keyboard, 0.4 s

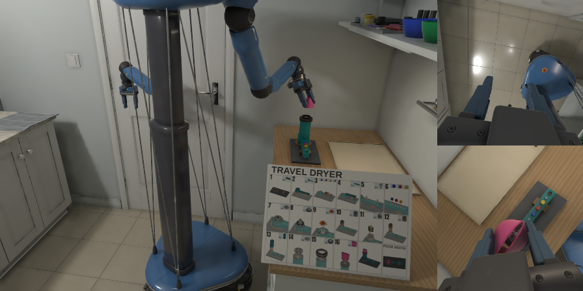R 468 480 1565, 35 84 -41, -78 2 -63, 53. L -520 557 1768, 0 100 0, 98 0 -18, 56. Base. Camera 1547, 0 42 91, 100 0 0

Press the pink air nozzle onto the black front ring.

R> a5 f37 s2 e3 j1 x10
